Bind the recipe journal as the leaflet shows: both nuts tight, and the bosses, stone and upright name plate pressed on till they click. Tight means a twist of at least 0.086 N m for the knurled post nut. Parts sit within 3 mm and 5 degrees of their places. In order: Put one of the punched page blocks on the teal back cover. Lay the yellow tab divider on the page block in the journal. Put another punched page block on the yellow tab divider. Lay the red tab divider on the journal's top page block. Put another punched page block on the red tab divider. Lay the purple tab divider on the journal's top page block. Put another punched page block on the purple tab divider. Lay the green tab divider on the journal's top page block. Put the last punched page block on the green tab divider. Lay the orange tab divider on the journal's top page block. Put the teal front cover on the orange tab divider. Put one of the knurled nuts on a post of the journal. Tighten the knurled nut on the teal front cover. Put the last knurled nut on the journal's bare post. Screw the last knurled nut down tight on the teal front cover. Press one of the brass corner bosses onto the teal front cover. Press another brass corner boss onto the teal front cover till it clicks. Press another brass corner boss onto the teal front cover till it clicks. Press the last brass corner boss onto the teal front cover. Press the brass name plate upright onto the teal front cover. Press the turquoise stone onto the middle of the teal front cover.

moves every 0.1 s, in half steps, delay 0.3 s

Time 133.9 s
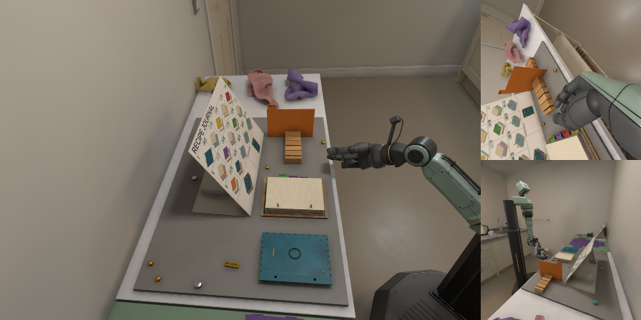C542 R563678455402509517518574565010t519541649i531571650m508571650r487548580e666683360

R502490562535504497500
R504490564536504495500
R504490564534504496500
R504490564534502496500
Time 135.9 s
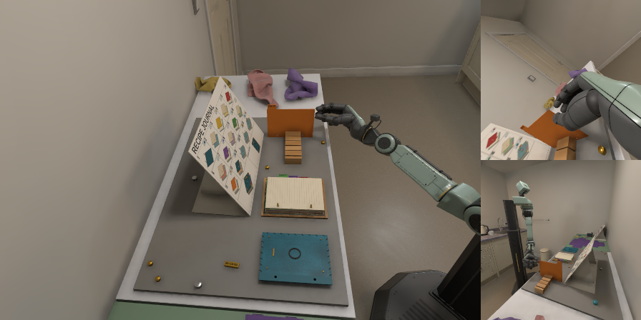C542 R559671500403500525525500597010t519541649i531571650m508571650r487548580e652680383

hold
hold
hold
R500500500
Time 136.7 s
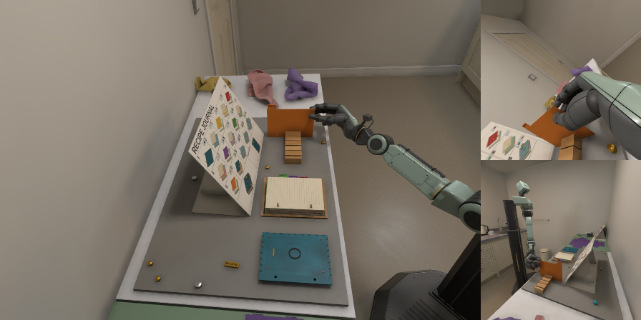C542 R554671501403500525525500597010t519541649i531571650m508571650r487548580e649679386

Rt500505500i499494500m500495500
Rt501508497i499496498m500496498r500500499
Rt502517494i498493497m500494496r500500496
Rt503523490i498491495m499491494
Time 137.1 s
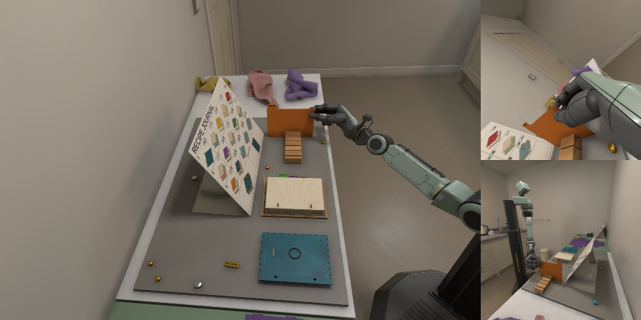C542 R554671501403500525525500597000t519546649i531566650m508565650r487548580e649679386

Rt503521491r500500496
Rt503521491i497489496m499490495r500498497
Rr500498497
Rr500498497
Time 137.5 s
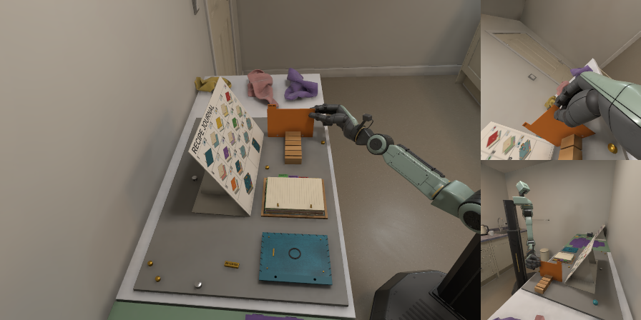C542 R554671501403500525525500597000t519549648i531564650m508564649r487548576e649679386

Rr500498497
hold
hold
hold
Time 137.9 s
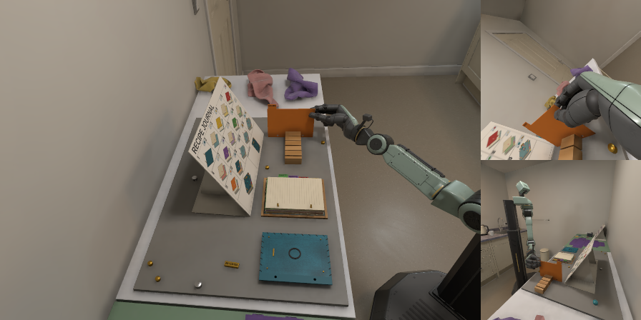C542 R554671501403500525525500597000t519549648i530564650m508564649r487546572e649679386

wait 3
R500476500
R501450498
R501438496497500500500
R500442487492500501500
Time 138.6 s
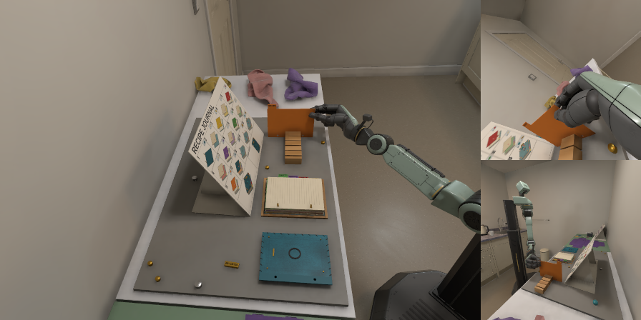C542 R554671501403500525525500597000t519549648i530564650m508564649r487545571e649679386

R498460473480498503500
R497484458469498504500
R498500448465498506500
R496506444464498508500
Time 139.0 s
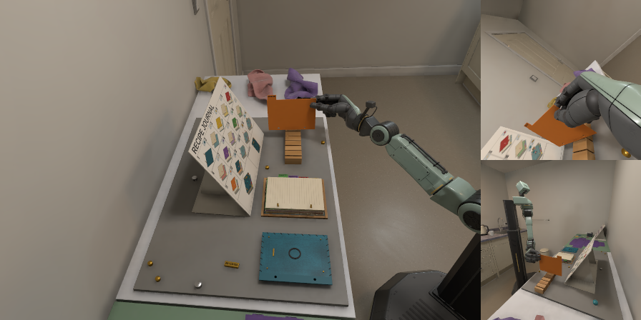C542 R554658499403501525525505597000t519549648i530564650m508564649r487545571e649679386

R495510441464498508500
R494512435465496506500
R494516430464496505500
R493518427462496506500
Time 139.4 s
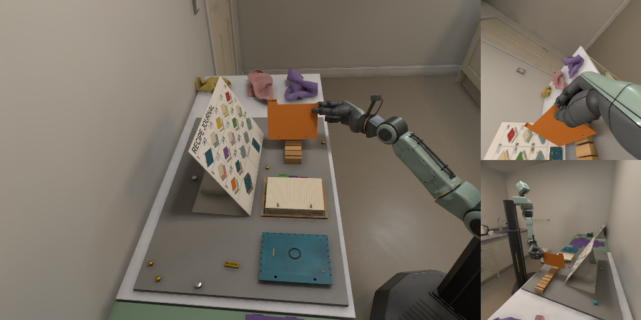C542 R554659487403503523523532592000t519549648i530564650m508564649r487545571e651680381

R492518425464496508500
R492520425465494506500
R493522424464494505500
R493526424462496506500
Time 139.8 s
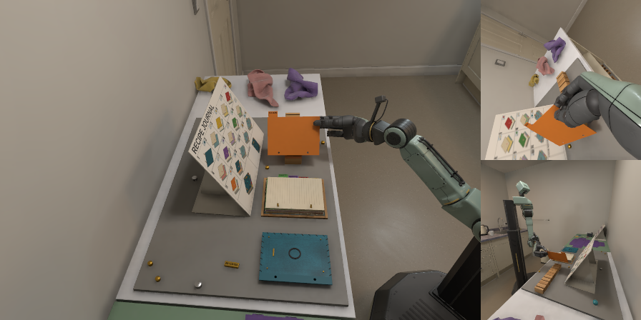C542 R553662472402504521520558579000t519549648i530564650m508564649r487545571e653682375

R492528428464496508500
R493532434464494508500
R494534440465494506500
R495534448468496506500
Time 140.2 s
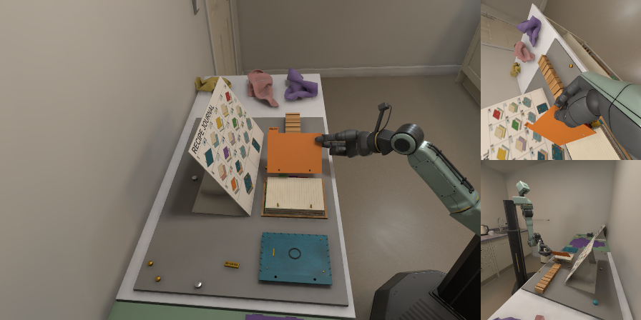C542 R552668455402505518516578560000t519549648i530564650m508564649r487545571e657683370

R495526461475496503500
R497518475483496502500
R499508489490496503500
R500504497497498500500
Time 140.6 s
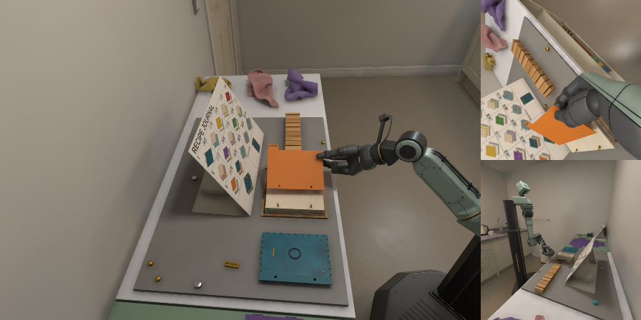C542 R551675443401505515511591539000t519549648i530564650m508564649r487545571e660683366

hold
hold
R497508488492502501500
R496516476483504499500
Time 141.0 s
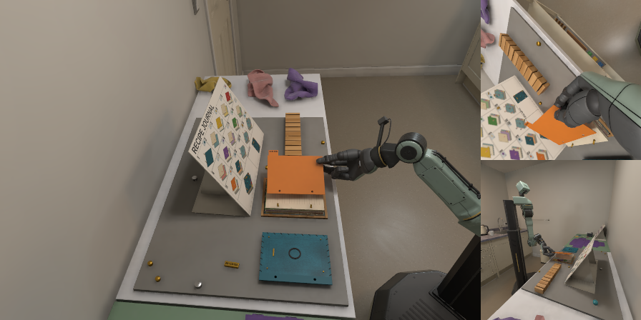C542 R551676440401505514510594534000t519549648i530564650m508564649r487545571e661683365

R495520474478504499500
R495520474480504500500
R496516476486502499500
R497510480491500498500
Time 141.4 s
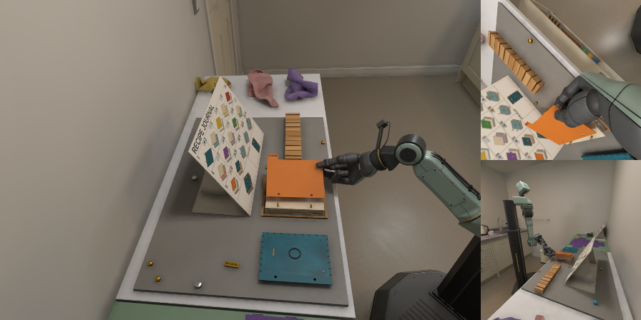C542 R550679437401507515511596526000t519549648i530564650m508564649r487545571e661683365

R499506484
R498504486
R497502490504500501500
R498502496510500500500
